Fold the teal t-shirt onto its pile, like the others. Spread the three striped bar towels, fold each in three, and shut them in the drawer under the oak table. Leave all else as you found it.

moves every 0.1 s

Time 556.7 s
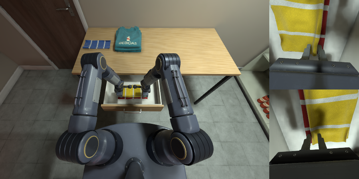C560 R520724363500600505501495600021e536592338 L468724364500600504499504400022e452592338 E500560

R500499496 L500498495499500500500
R500499495499500500500 L500498496
R500498493499500500500 L500499494499500500500
R500498491499500500500 L500499492498500500500
R500499491499500500500 L500499490
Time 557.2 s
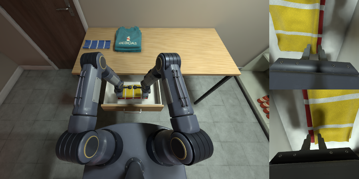C560 R520723361500600503501497600021e536591337 L468723361500600502499502400022e452591338 E500560

R500499491498500500500 L500499490499500500500
R500499491 L500498491499500500500
R500498491499500500500 L500497492
R500493494 L500493494499500500500
R500486497 L500487497
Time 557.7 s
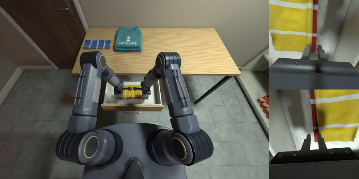C560 R520722357500600500501500600021e536589337 L468722357500600500499500400022e452589338 E500560

R500478498 L500478498
R500472499500500500504 L500472499500500500503
R500466502 L500466502
R500463505501500500506 L500463505501500500505
R500463509 L501463509
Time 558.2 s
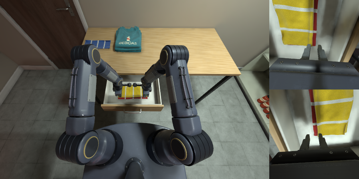C560 R520708358500600501501499600027e539577334 L468708358500600501499501400025e449577334 E500560

R500462513501500500503 L501462514501500500506
R501464517501500500500 L500465517501500500500
R500465519501500500503 L500465519502500500503
R501468520501500500500 L501468519
R501472520 L502471519501499500500
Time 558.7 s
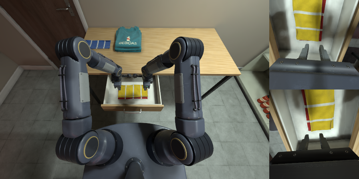C560 R520690367500600503501497600033e545566329 L468690367500600503498503400034e444566329 E500560

R502473522502500500500 L502473521501499500500
R502474523502499500504 L502474524502500500504
R503475526 L502475526502500500500
R504476529501500500500 L503476528
R505477531502500500500 L504477530501499500500
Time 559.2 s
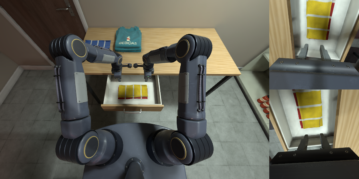C560 R522677380500600505500495600037e549563327 L469677380500600505499505400038e442564327 E500560

R505479532502499500504 L505479531502499500504
R505482531 L505482530
R504484529501500500500 L505484529502500500500
R504488524502500500500 L504489523
R503492517 L503492516
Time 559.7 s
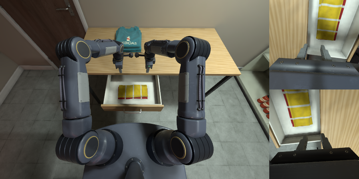C560 R524668395500600508500492600041e551567329 L472668395500600508500508400042e444568329 E500560

R502496508 L501496508
hold
hold
R500499499
B501500500
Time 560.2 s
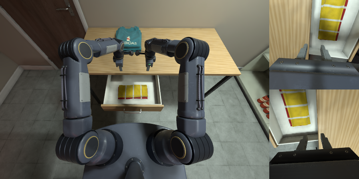C560 R524667398500600508500492600041e551568330 L472667397500600508500508400042e444569330 E500560

L500499499 B507502500
B518504499
B532507498
B544510498
B553513497
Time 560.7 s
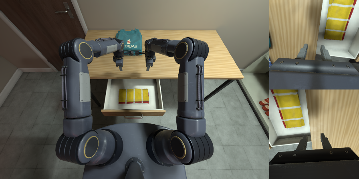C560 R524667398500600508500492600041e551569328 L472667398500600508500508400042e445570328 E500560

B557514497
B558513497
B554512497
B548511497
B538509498
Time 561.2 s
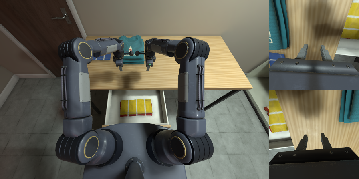C560 R525667397500600508500492600041e551568327 L472668397500600508500508400042e445569327 E500560

B525506499
B512503500
B504505500
B503512500
B507522499
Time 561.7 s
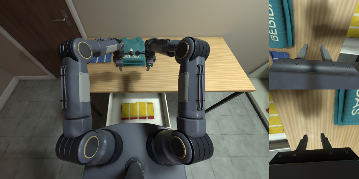C560 R524667398500600509500491600041e551568330 L471667397500600508500508400042e444569330 E500560

B511532500
B515541500
B517549500
B520556500
B522562500
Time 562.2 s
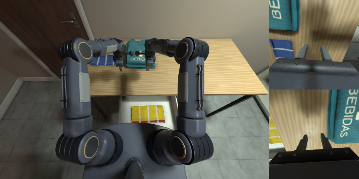C560 R524667398500600508500492600041e553568329 L472667398500600508500508400042e447569329 E500560

B523564500
B523567499
B524569499
B523567500
B523567500
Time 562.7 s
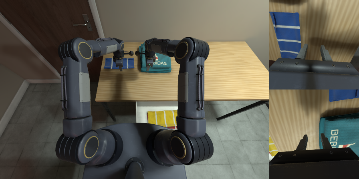C560 R524667398500600508500492600041e554568329 L472667397500600508500508400042e448569329 E500560

B522563500
B521558499
B518550500
B515543500
B511534500
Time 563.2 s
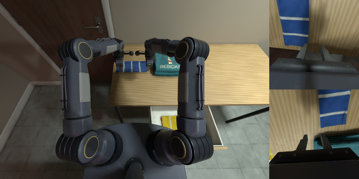C560 R525667397500600508500492600041e553568329 L472667397501600508500508400042e447569329 E500560

B509525500
B505515500
hold
hold
hold
